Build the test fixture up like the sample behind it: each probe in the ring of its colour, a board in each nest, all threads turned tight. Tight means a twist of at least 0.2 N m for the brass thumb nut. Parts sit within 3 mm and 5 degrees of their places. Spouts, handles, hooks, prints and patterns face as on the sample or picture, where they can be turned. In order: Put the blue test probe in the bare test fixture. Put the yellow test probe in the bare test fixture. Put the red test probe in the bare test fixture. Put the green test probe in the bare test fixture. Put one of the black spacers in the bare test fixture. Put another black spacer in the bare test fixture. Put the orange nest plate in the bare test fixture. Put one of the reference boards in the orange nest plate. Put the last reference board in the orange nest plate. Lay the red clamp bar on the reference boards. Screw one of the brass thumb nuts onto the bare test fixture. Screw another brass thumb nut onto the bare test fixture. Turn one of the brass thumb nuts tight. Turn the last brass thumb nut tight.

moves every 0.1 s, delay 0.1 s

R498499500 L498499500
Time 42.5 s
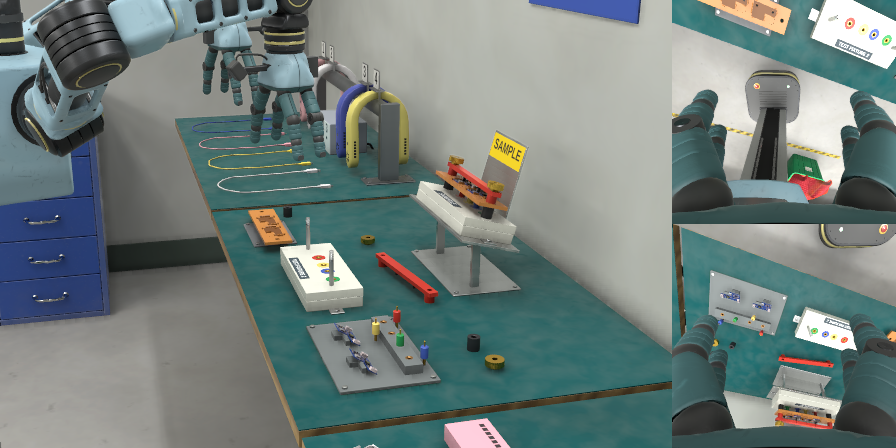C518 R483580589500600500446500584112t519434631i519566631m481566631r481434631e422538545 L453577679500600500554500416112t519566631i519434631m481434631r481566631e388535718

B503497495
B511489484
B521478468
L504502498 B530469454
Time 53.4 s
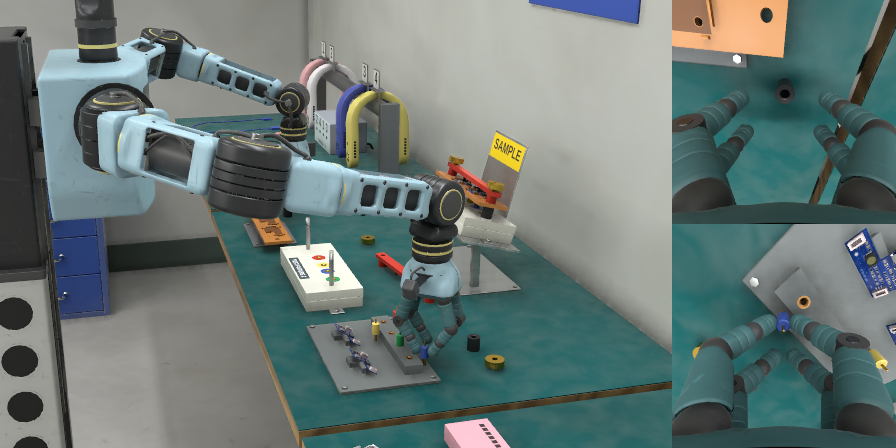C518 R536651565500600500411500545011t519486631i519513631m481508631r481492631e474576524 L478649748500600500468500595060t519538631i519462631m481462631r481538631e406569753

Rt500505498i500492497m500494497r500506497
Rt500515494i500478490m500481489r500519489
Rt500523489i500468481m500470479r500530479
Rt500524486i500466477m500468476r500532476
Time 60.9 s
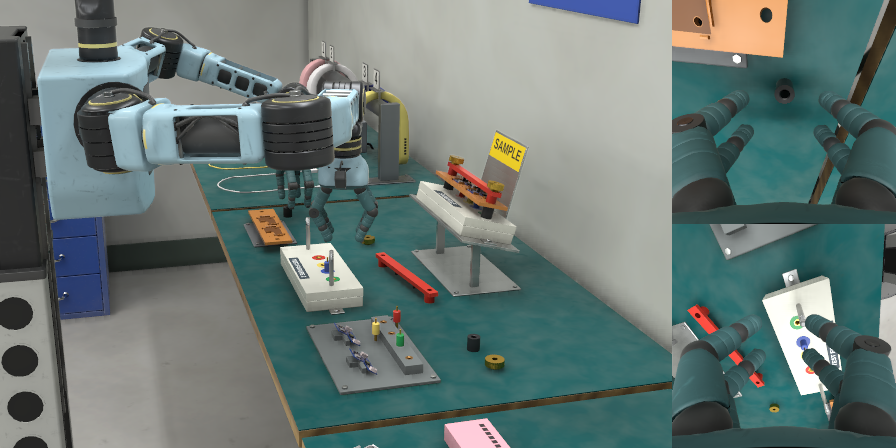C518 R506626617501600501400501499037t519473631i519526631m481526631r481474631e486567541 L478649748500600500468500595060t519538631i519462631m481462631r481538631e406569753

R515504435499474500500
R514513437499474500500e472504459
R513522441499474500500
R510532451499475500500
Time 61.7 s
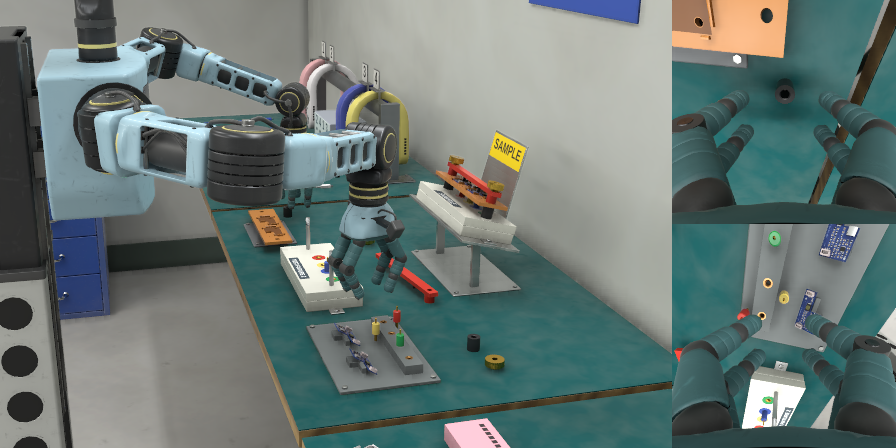C518 R514639586500600500414500449037t519473631i519526631m481526631r481473631e473573522 L478649748500600500468500595060t519538631i519462631m481462631r481538631e406569753

hold
hold
hold
hold
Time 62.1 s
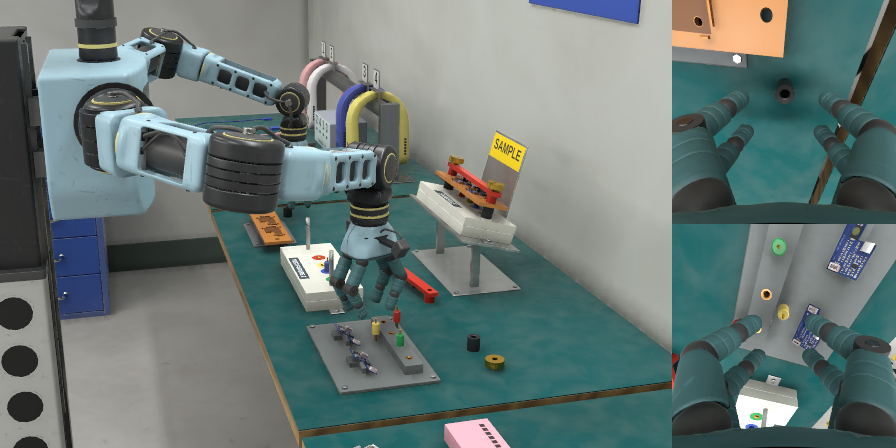C518 R514644585501600500417501444037t519473631i519526631m481526631r481473631e473574522 L478649748500600500468500595060t519538631i519462631m481462631r481538631e406569753

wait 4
R499500500
hold
hold
R499507501t500505500i500496500m500495500r500505500
R499514501500500501500
R498518501t500505500i500496500m500495500r500505500
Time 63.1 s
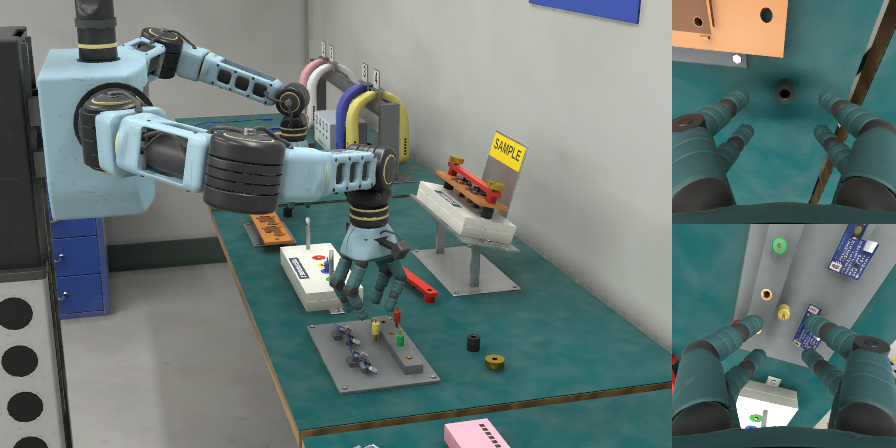C518 R514645585500600500417500444031t519477631i519524631m481523631r481476631e473574522 L478649748500600500468500595060t519538631i519462631m481462631r481538631e406569753

R498518501t500505500i500496500m500495500r500505500
R499513501t500505500i500496500m500495500r500505500
R499509500t500505500i500496500m500495500r500505500
Rt500505500i500496500m500495500r500505500
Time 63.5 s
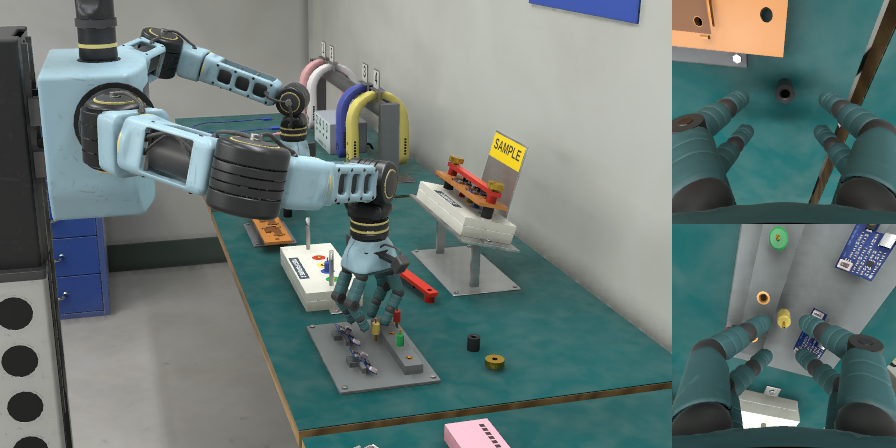C518 R514650586500600500417500444021t519483631i519520631m481518631r481482631e474576523 L478649748500600500468500595060t519538631i519462631m481462631r481538631e406569753

Rt500505500i500496500m500495500r500505500
Rt500505500i500496500m500495500r500505500
Rt500505500i500496501m500495500r500505500
Rt500505500i500496501m500495500r500505500
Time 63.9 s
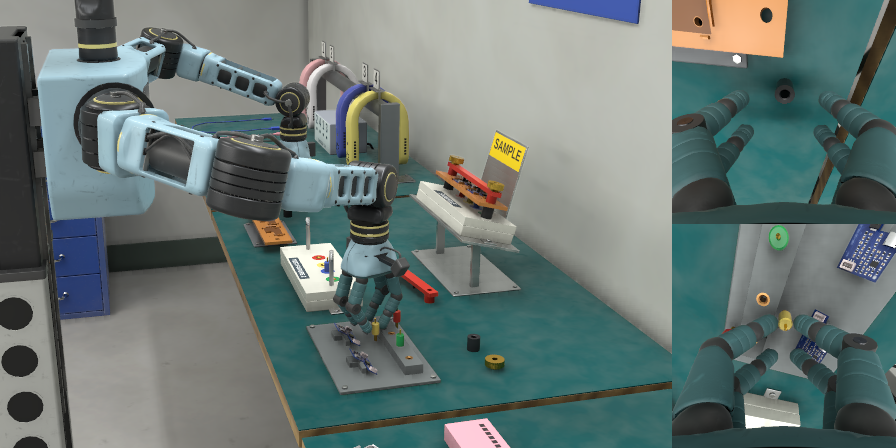C518 R514651586500600500417500444010t519489631i519515631m481512631r481488631e474576523 L478649748500600500468500595060t519538631i519462631m481462631r481538631e406569753

Rt500503500i500498500m500495500r500505500
Rt500499500i500500499m500495500r500505500
Rm500495500r500505500
Rt500507497i500490496m500493496r500507496
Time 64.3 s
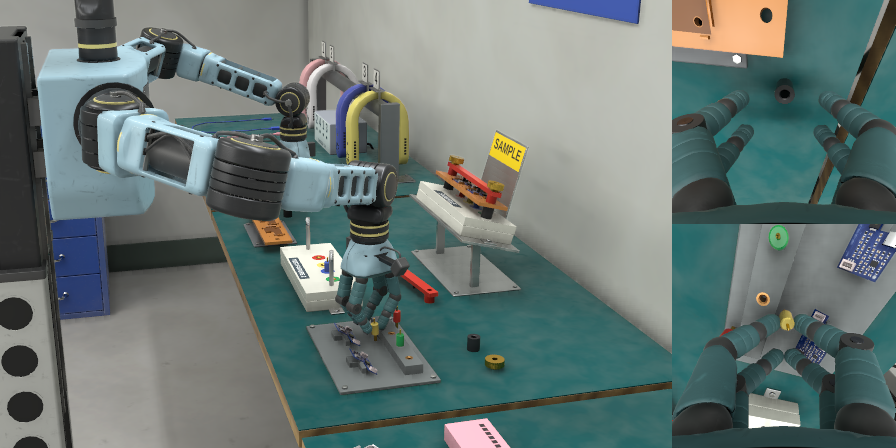C518 R514651586500600500417500444011t519489632i519516631m481507632r481493631e474576523 L478649748500600500468500595060t519538631i519462631m481462631r481538631e406569753

Rt500517492i500476489m500480488r500520488
Rt500524487i500465480m500470478r500530478
Rt500524486i500464477m500468476r500531477
hold
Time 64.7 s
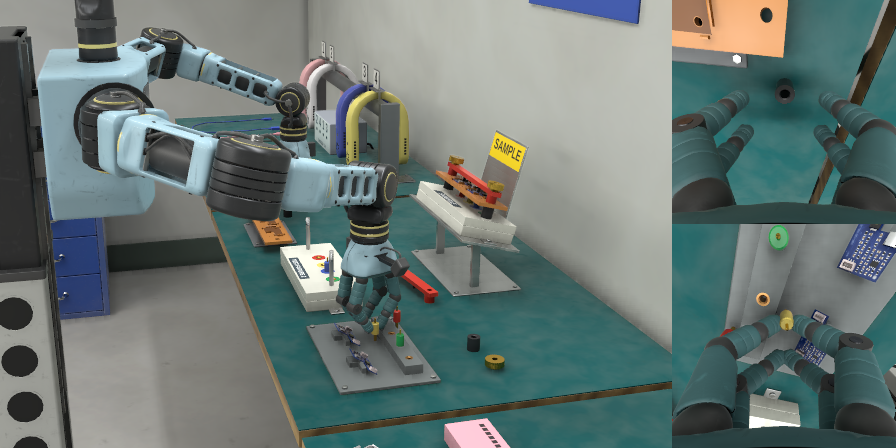C518 R514651586500600500417500444005t519492630i519513630m481505630r481495630e474576523 L478649748500600500468500595060t519538631i519462631m481462631r481538631e406569753

R499498499m500469477
R499488499
R499476500
R498462504
R496452510
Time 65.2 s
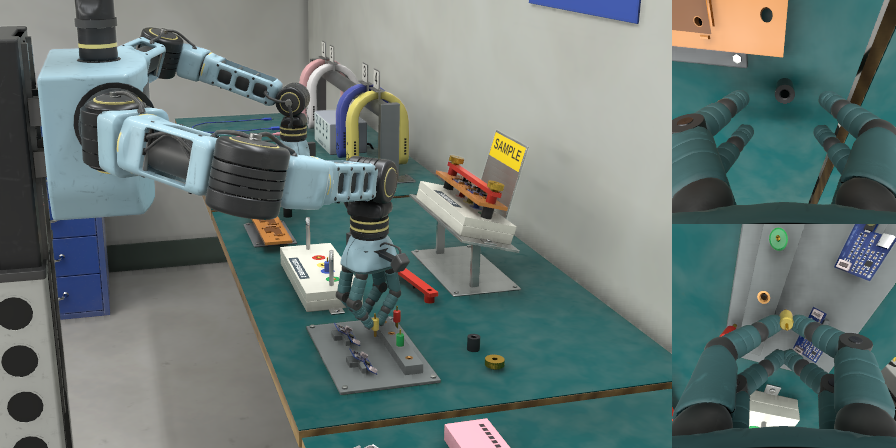C518 R514646586500600500417500444005t519492630i519513630m481505630r481495630e473574523 L478649748500600500468500595060t519538631i519462631m481462631r481538631e406569753

R492448522
R488450535e516482519
R484459547e522481528
R481468556e527483538
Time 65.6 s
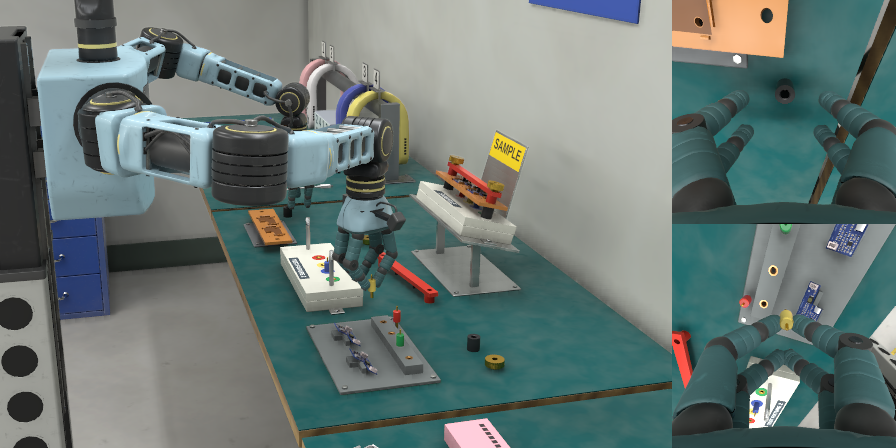C518 R512631594500600500417500444005t519492630i519513630m481505630r481495630e477569527 L478649748500600500468500595060t519538631i519462631m481462631r481538631e406569753

R479479561
R478486564
R477491565
R477494566
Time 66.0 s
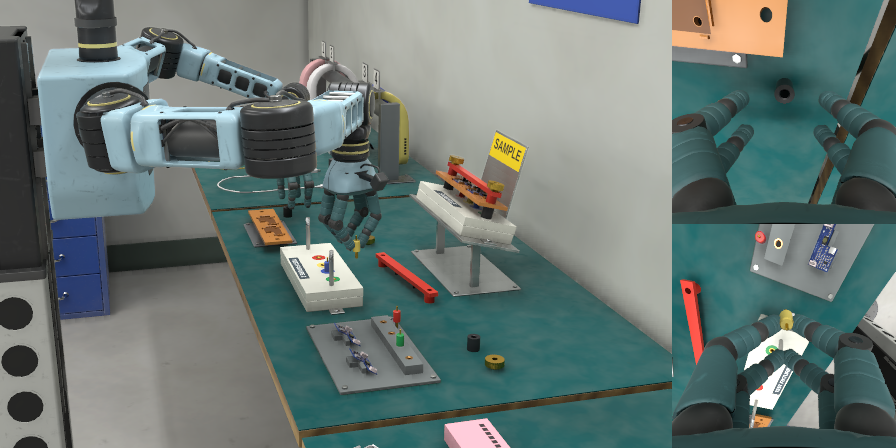C518 R505624613500600500417500444005t519492630i519513630m481505630r481495630e486566542 L478649748500600500468500595060t519538631i519462631m481462631r481538631e406569753

R477499566
R478505566
R478515563
R480525558
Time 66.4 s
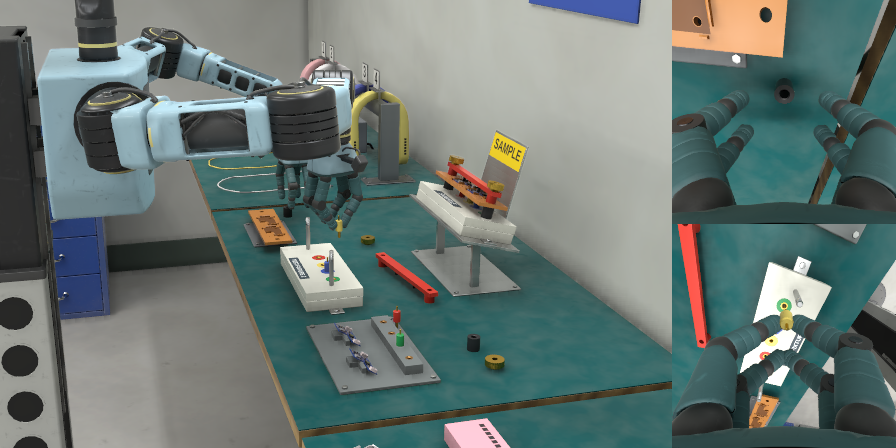C518 R499624635500600499417499444005t519492630i519513630m481505630r481495630e492566561 L478649749500600500468500595060t519538631i519462631m481462631r481538631e406569753

R484534545
R488539532
R493537518
R496531509
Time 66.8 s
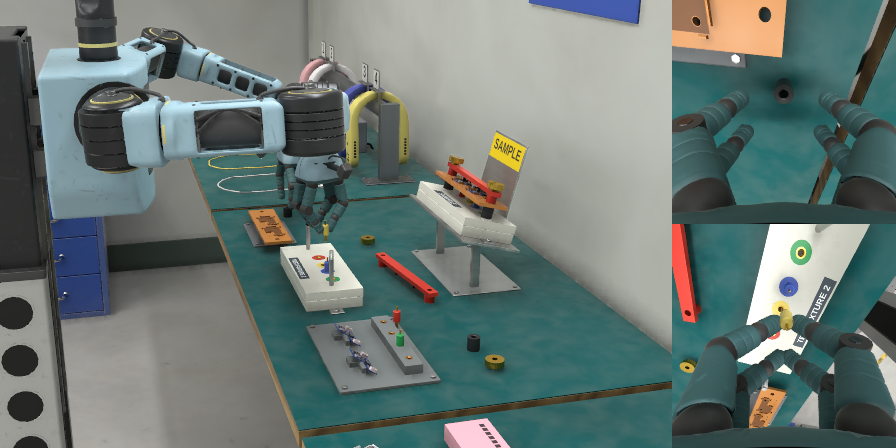C518 R493634649499600499417499444005t519492630i519513630m481505630r481495630e492571574 L478649749500600500468500595060t519538631i519462631m481462631r481538631e406569753

R498520503
R499511500
hold
hold
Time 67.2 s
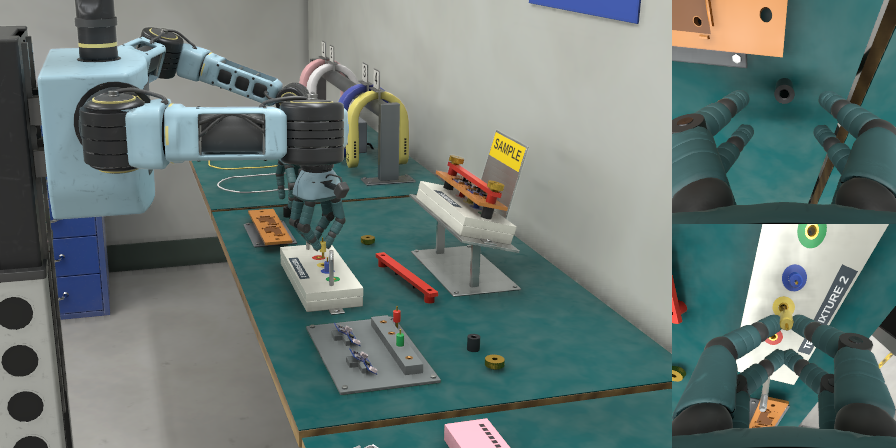C518 R493641651500600500417500444005t519492630i519513630m481505630r481495630e492574575 L478649748500600500468500595060t519538631i519462631m481462631r481538631e406569753

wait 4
R500499498
hold
hold
hold
R499501500
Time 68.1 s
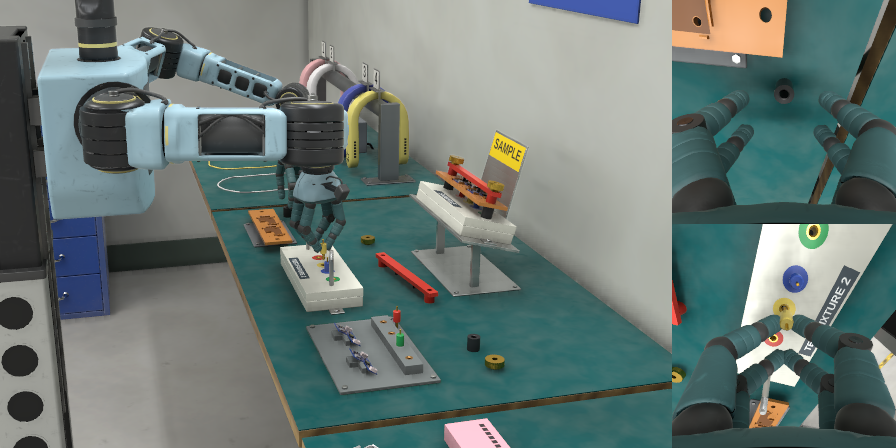C518 R493641651500600500417500444005t519492630i519513630m481505630r481495630e492574575 L478649749500600500468500595060t519538631i519462631m481462631r481538631e406569753

R499504501499501501500
R499505501
R500506500
R499506500
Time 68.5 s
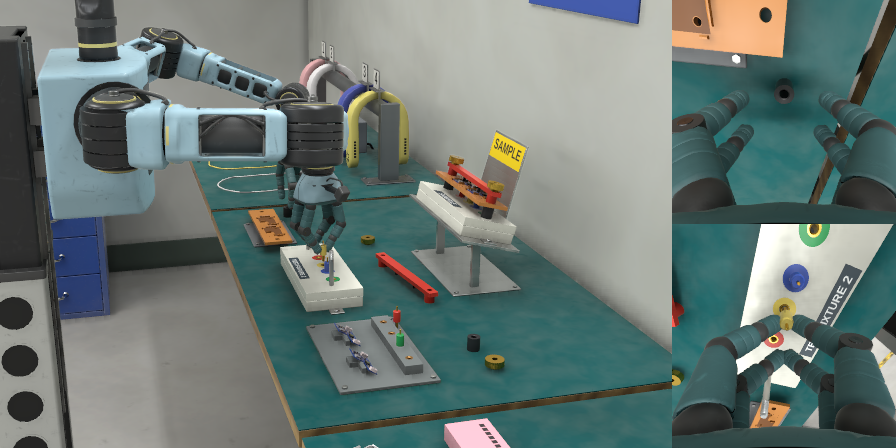C518 R493642651499600499417498445005t519492630i519513630m481505630r481495630e492574576 L478649749500600500468500595060t519538631i519462631m481462631r481538631e406569753

R499507499
R499509499
R499511499
R499512499
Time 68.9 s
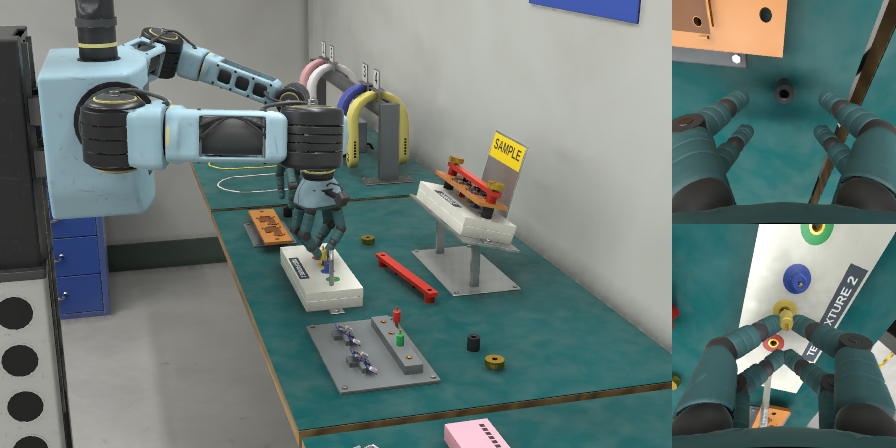C518 R493645651499600499417499445004t519492630i519513630m481505630r481495630e492576576 L478649749500600500468500595060t519538631i519462631m481462631r481538631e406569753

R499512499
R500512499
R500512498
Rt500522488i500464477
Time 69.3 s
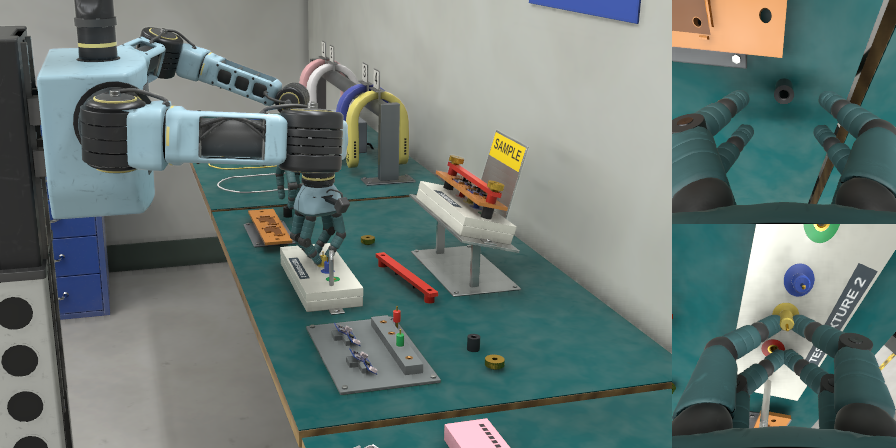C518 R493647651499600499417499445004t519492630i519513630m481505630r481495630e492577577 L478649748500600500468500595060t519538631i519462631m481462631r481538631e406569753

R499508498
R499504498t500523487i500465478
R499501498
R499500498
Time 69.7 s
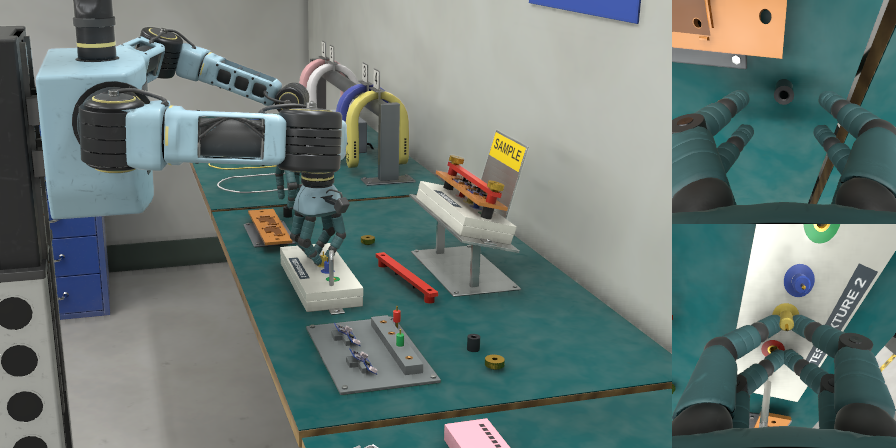C518 R493647651499600498417499445004t519492630i519513630m481505630r481495630e492577577 L478649749500600500468500595060t519538631i519462631m481462631r481538631e406569753

hold
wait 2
R499500499t500512494i500481491m500483490r500517490
R499499499t500501500i500501500m500501500r500501500
Rt500498500i500502500m500502500r500498500
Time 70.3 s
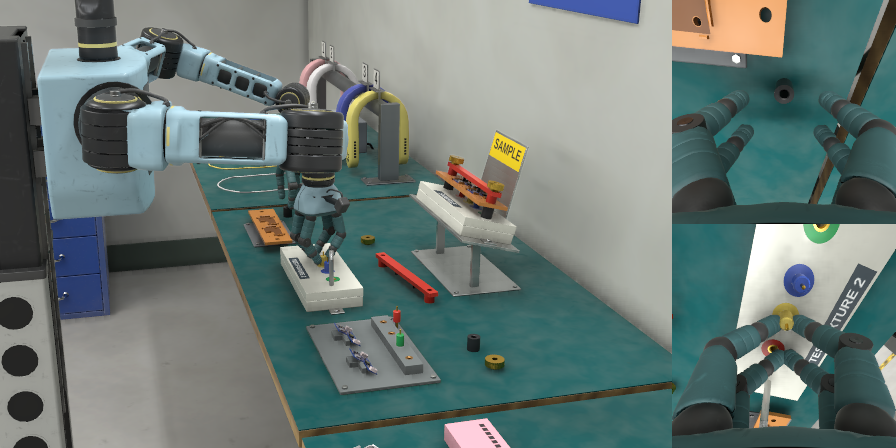C518 R493647651499600499417498445006t519491630i519513630m481506630r481494630e492577577 L478649749500600500468500595060t519538631i519462631m481462631r481538631e406569753

R499497499t500496500i500504500m500504500r500496500
R499487498t500490500i500510500m500512500r500488500e501490499
R500475497t500482500i500516500m500518501r500482501
R504463491500501500500t500486501i500510501r500484501
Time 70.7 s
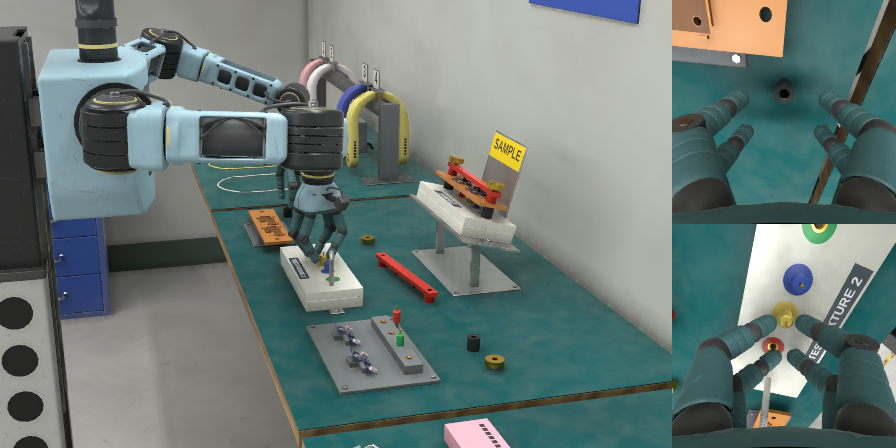C518 R493644651499600499417499445026t519480631i519523631m481516631r481484631e492575576 L478649749500600500468500595060t519538631i519462631m481462631r481538631e405570753

R508455483500502500500t500493500i500504500m500510500
R516456469500503500500r500495500
R523462456500504500500
R528471447500505500500m500501500
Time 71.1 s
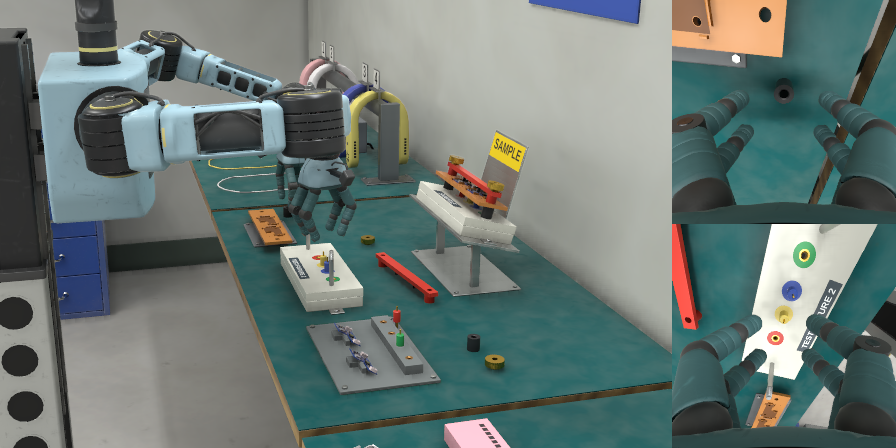C518 R498631643499600500415499447037t519473631i519527631m481526631r481474631e492568567 L478649749500600500468500595060t519538631i519462631m481462631r481538631e405570753

R531480441500505500500
R532487438500505500500
R533493437500505500500
R533499436499505499500
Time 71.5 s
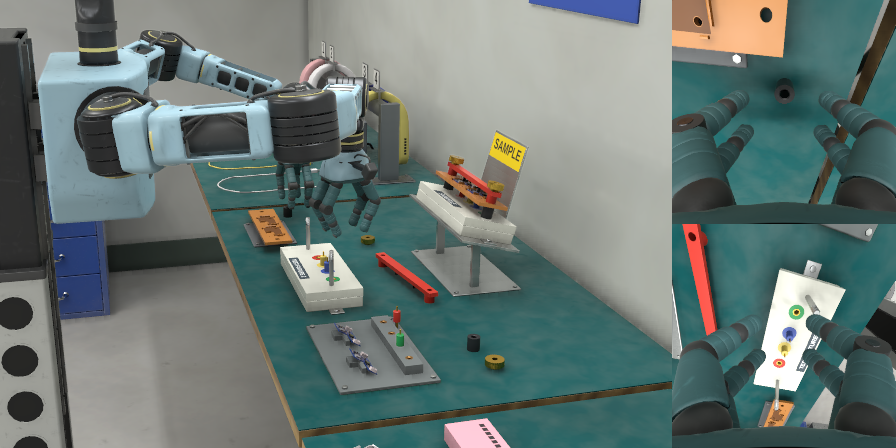C518 R508625625499600500412499452037t519473631i519527631m481526631r481474631e489567550 L478649748500600500468500595060t519538631i519462631m481462631r481538631e405570753

R533505437499504499500e484501458
R532515439499504499500
R529525444500504499500
R523535455500504499500
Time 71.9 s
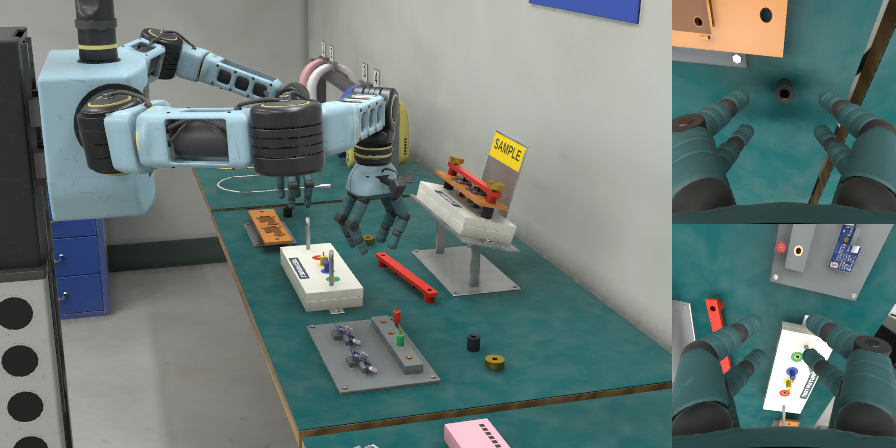C518 R519629606500600500410500456037t519473631i519527631m481526631r481474631e484568537 L478649748500600500468500595060t519538631i519462631m481462631r481538631e406569753

R516539468500504499500
R509537480
R504531489499502500500
R501519495
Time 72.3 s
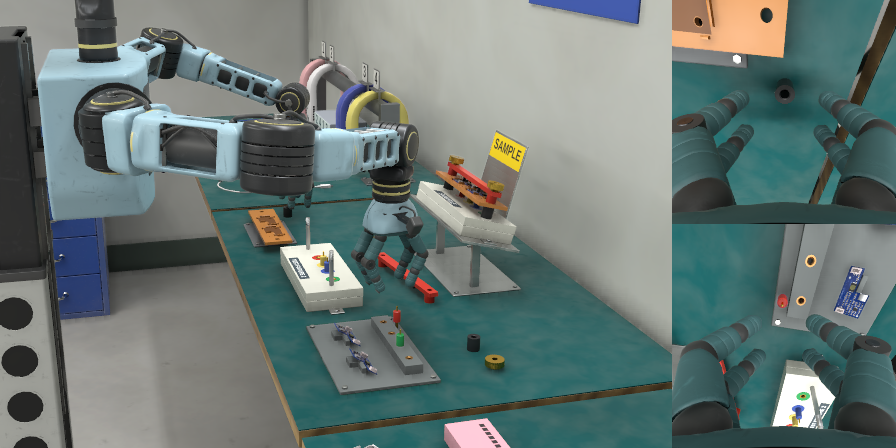C518 R523641598500600500409500459037t519473631i519527631m481526631r481474631e482573534 L478649748500600500468500595060t519538631i519462631m481462631r481538631e406569753

hold
hold
hold
hold
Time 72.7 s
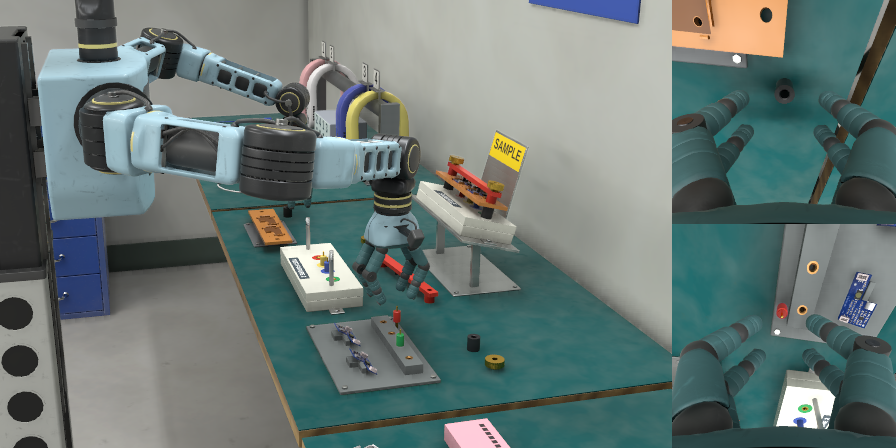C518 R524643597500600500408500460037t519473631i519527631m481526631r481474631e482574534 L478649748500600500468500595060t519538631i519462631m481462631r481538631e406569753

R499500500
hold
R499500500
R499500500
hold
R499500500
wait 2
R500508500t500504500i500495500m500495500r500505500
R500515500
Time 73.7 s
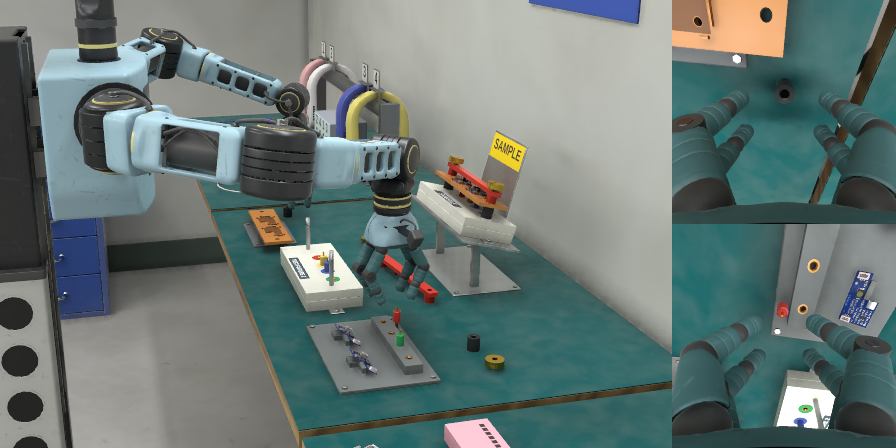C518 R524644598500600500408500460036t519474631i519526631m481525631r481474631e483574534 L478649748500600500468500595060t519538631i519462631m481462631r481538631e406569753

R500519500t500504500m500495500r500505500
R500518500501500499500t500504500i500496500m500495500r500505500
R500514499t500504500i500496500m500495500r500505500
R499509499t500504500i500496500m500495500r500505500
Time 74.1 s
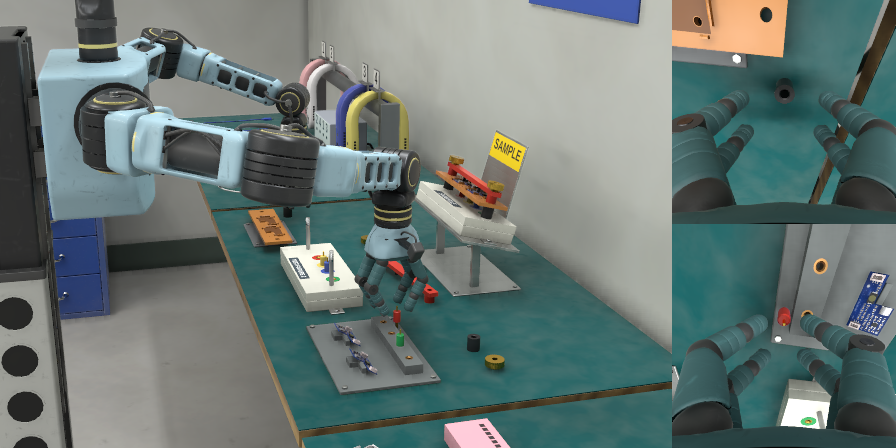C518 R524650598500600500408500460025t519480631i519521631m481519631r481481631e483576535 L478649748500600500468500595060t519538631i519462631m481462631r481538631e406569753

Rt500504500i500496500m500495500r500505500
Rt500504500i500496500m500495500r500505500
Rt500504500i500496500m500495500r500505500
Rt500504500i500496500m500495500r500505500
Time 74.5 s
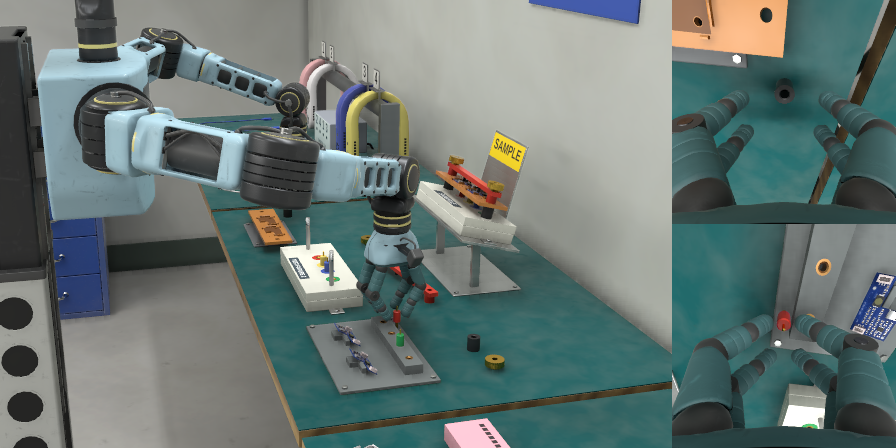C518 R524651598501600501408501460015t519485631i519516631m481514631r481486631e483577535 L478649748500600500468500595060t519538631i519462631m481462631r481538631e406569753

Rt500504500i500496500m500495500r500505500
Rt500504500i500496500m500495500r500505500
Rt500504500i500496500m500495500r500505500
Rt500499500i500501500m500495500r500505500
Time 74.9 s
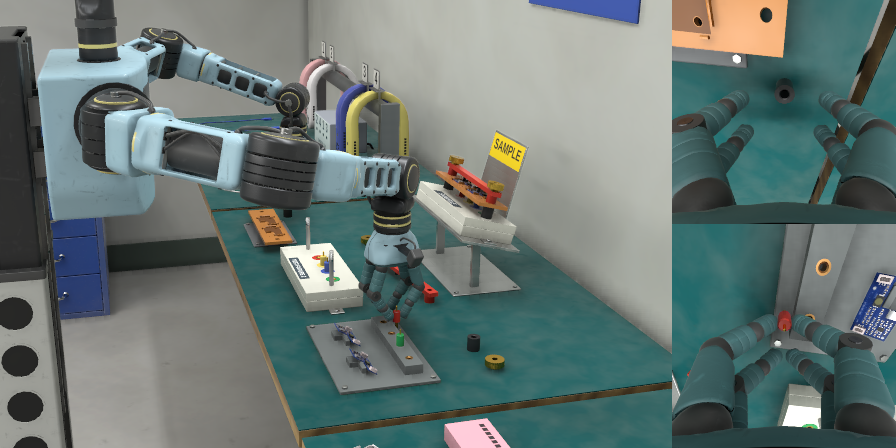C518 R524651598501600501408501460009t519488631i519513631m481508631r481492631e483577535 L478649748500600500468500595060t519538631i519462631m481462631r481538631e406569753

Rt500504498i500493497m500494497r500506497
Rt500514493i500478489m500481489r500519489
Rt500522488i500467480m500470479r500530479
Rt500523486i500466477m500469476r500532476
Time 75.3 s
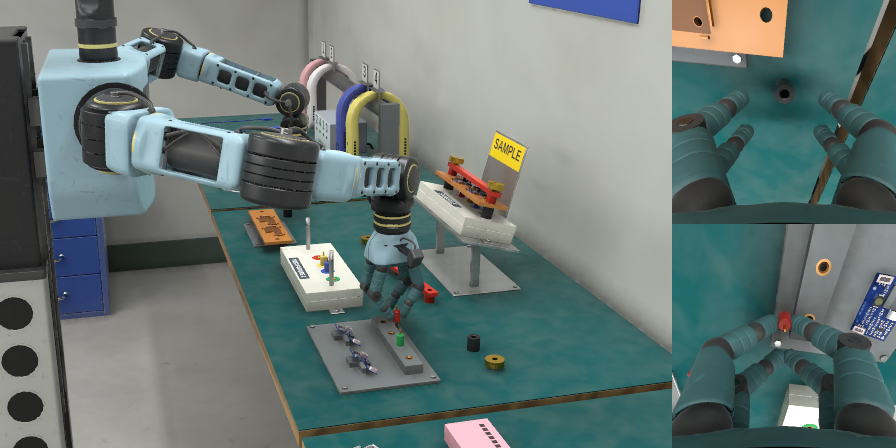C518 R524651598501600501408501460006t519490630i519512630m481505630r481495630e483577535 L478649748500600500468500595060t519538631i519462631m481462631r481538631e406569753

Rt500522488i500466478m500469477
R499498499r500531477
R499488499
R498475501i500466477
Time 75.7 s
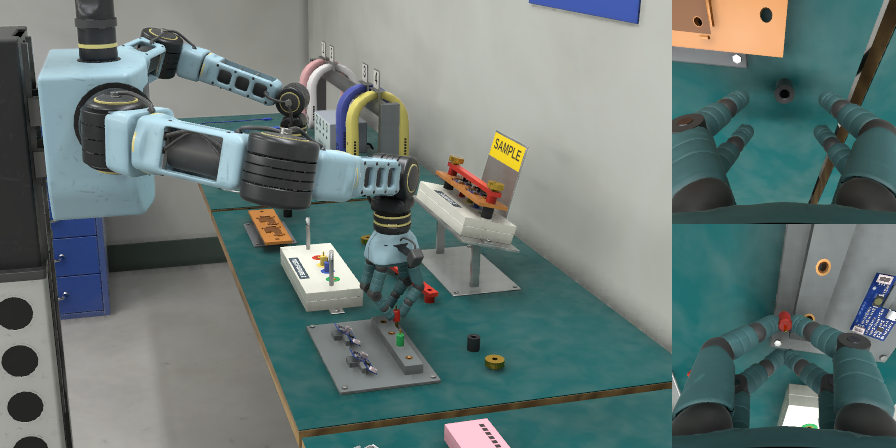C518 R524650598501600500408501460005t519490629i519512630m481505630r481495630e483576535 L478649748500600500468500595060t519538631i519462631m481462631r481538631e406569753

R495460508
R489452518
R482454533e509482516
R475461547e514483527 Le502502500
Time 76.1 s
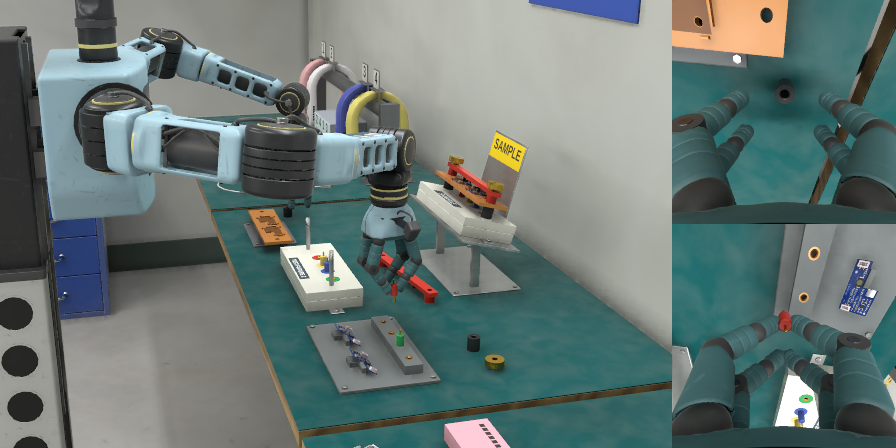C518 R521637603501600501408501460005t519490629i519512630m481505630r481495630e483572536 L478649748500600500468500595060t519538631i519462631m481462631r481538631e406569753

R471471557e517486536
R467480562e518489544
R466487565
R465492566
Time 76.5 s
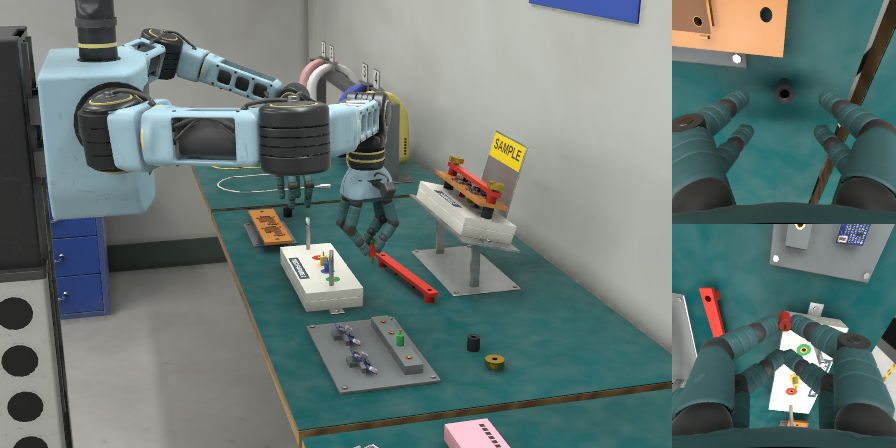C518 R512629622501600500408501460005t519490629i519512630m481505630r481495630e489568549 L478649748500600500468500595060t519538631i519462631m481462631r481538631e406570753

R465495566
R464498566
R465503565
R466510563
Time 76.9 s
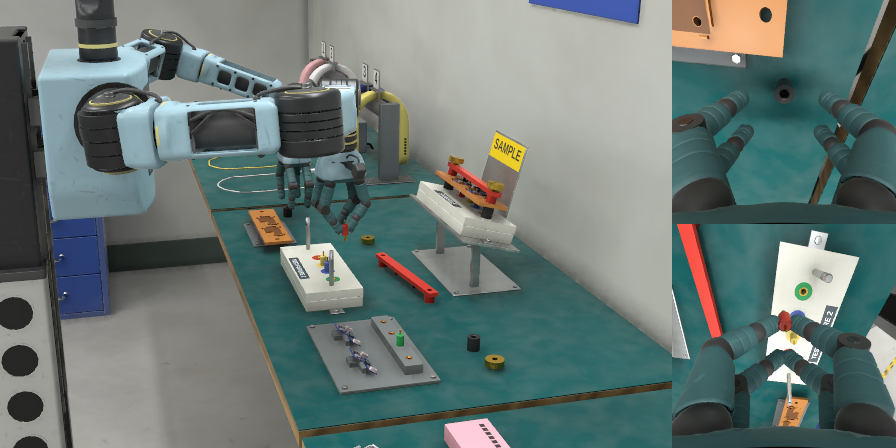C518 R501628643501600500408500460005t519490629i519512630m481505630r481495630e492567567 L478649749500600500468500595060t519538631i519462631m481462631r481538631e405570753

R470520555
R476529544
R484532529
R491529516
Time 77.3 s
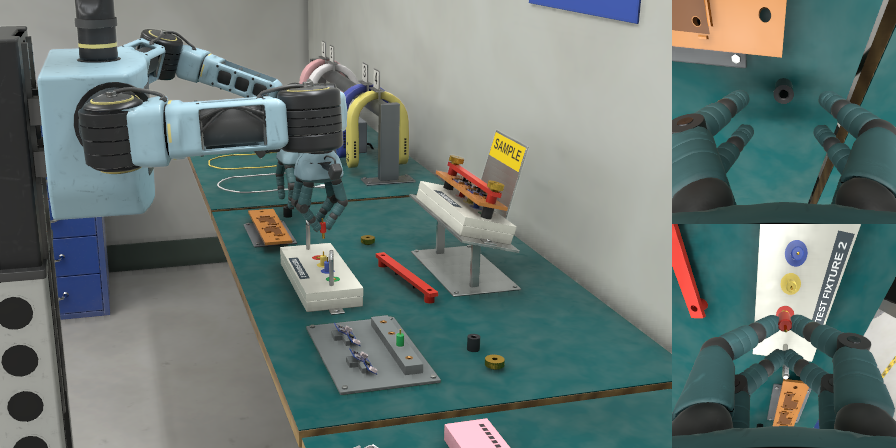C518 R492636659500600500408500460005t519490629i519512630m481505630r481495630e491571583 L478649749500600500468500595060t519538631i519462631m481462631r481538631e405570753

R496520506
hold
hold
R499501499500500500500
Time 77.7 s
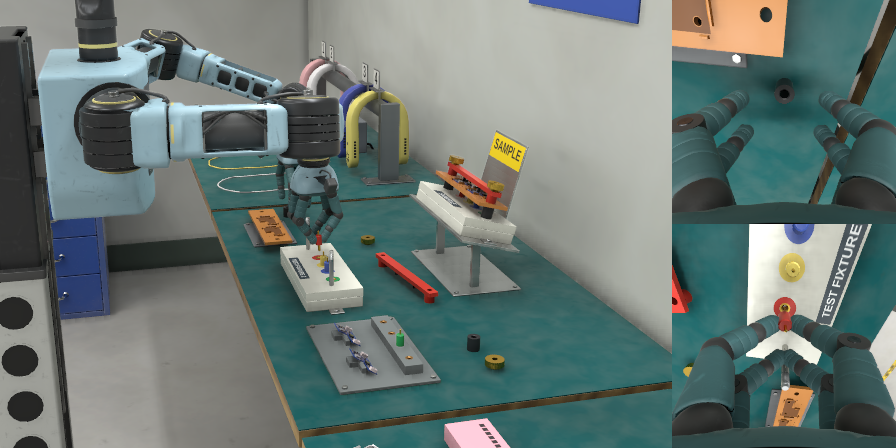C518 R492641661501600500408501460005t519490629i519512630m481505630r481495630e491574585 L478649748500600500468500595060t519538631i519462631m481462631r481538631e405570753

hold
hold
R500502499499500502500
R500504499499500505500
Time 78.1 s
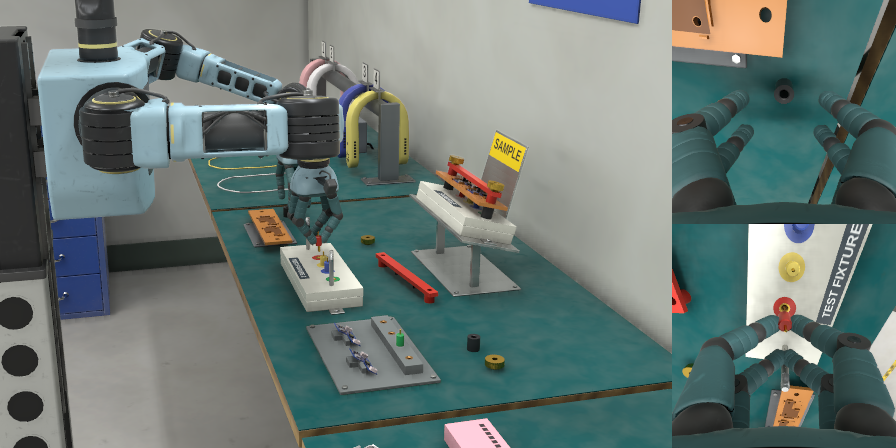C518 R492641661500600500408500460005t519490629i519512630m481505630r481495630e491574585 L478649749500600500468500595060t519538631i519462631m481462631r481538631e405570753

R500505499
R500506499
R499506499
R499507499
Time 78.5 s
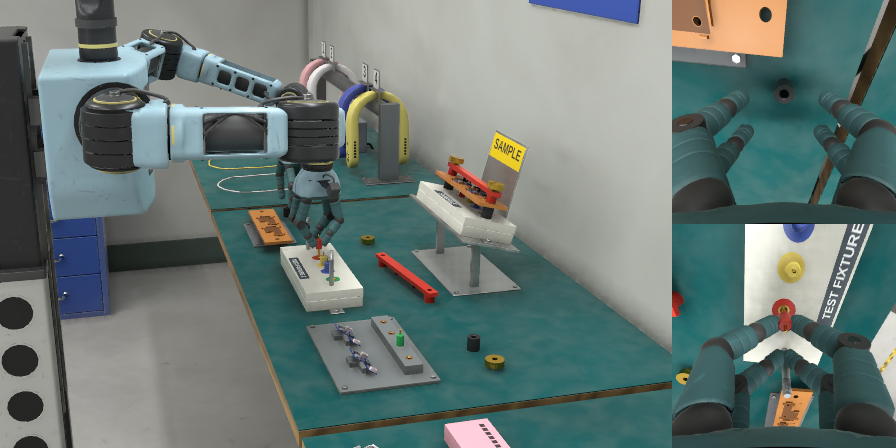C518 R492643661496600499408496460005t519490629i519512630m481505630r481495630e491576586 L478649749500600500468500595060t519538631i519462631m481462631r481538631e405570753

R499509499
R499511498
R499512498
R499512499
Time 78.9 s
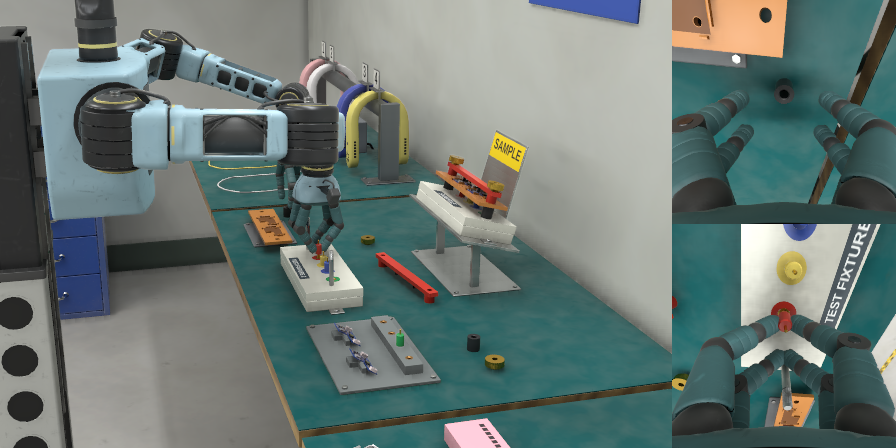C518 R492646661496600499408496460005t519490629i519511630m481505630r481495630e490577586 L478649749500600500468500595060t519538631i519462631m481462631r481538631e405570753

R499512499
R499511499500500500500
R499509499
hold
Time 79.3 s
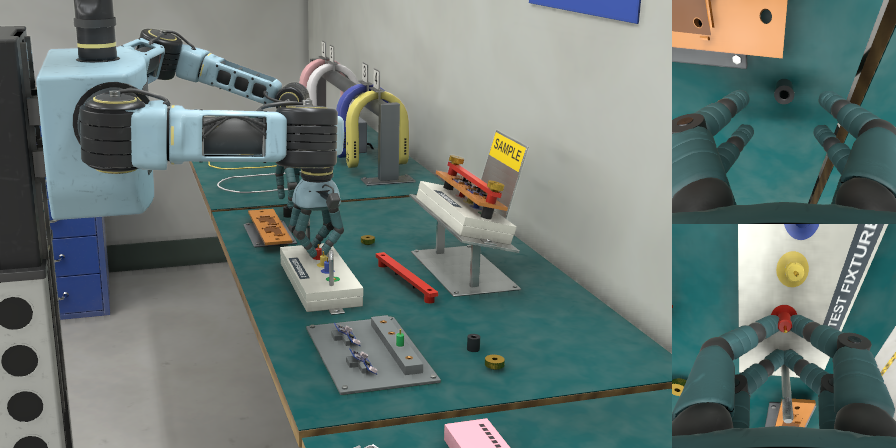C518 R492648661497600498408496460005t519490629i519511630m481505630r481495630e490578587 L478649748500600500468500595060t519538631i519462631m481462631r481538631e406570753

R500505499
R500501498
R499500498
hold
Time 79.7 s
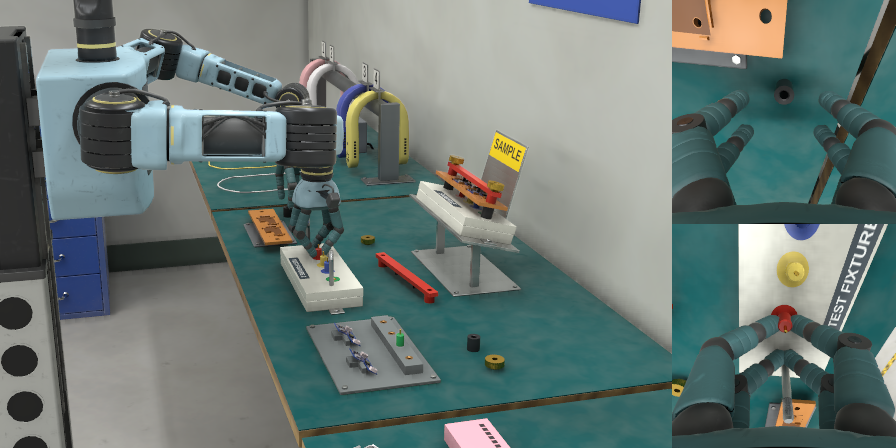C518 R492647661497600498408496460005t519490629i519511630m481505630r481495630e490578587 L478649749500600500468500595060t519538631i519462631m481462631r481538631e406570753

hold
hold
R499500499t500511495i500481491m500483490r500517490
Rt500501500i500501500m500499500r500499500
R499499499t500498500i500502500m500502500r500498500
